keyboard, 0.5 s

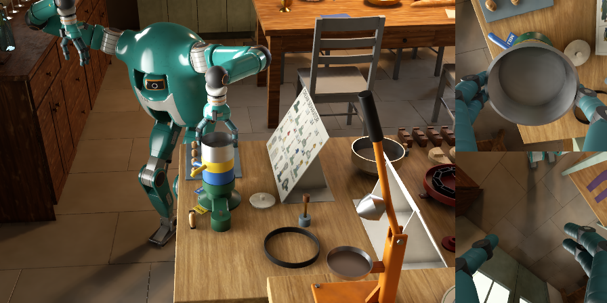R -617 757 2011, 1 100 -1, 80 -1 -60, 86, tips 0 -53 145, 12 51 147, -12 51 147. L -49 888 1561, -2 100 1, 98 2 -21, 103, tips 0 62 146, 12 -58 147, -12 -58 147. Base. Camera 1871, -1 51 86, 100 2 0

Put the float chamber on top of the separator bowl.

L> d1 r21 z13 thumb 0 27 -2 index 0 -24 -1 middle 0 -25 -1
